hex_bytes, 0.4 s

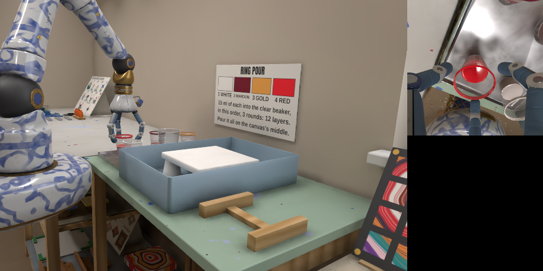R -271 216 1078, -1 100 -1, 56 0 -83, 77, tips 0 -47 147, 41 24 146, -40 23 146. Base. Camera 290, 1 18 98, 100 -4 0

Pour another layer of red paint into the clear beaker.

7FF7FC8F48008008008C48008458017BD7DB8008437D9800800800800
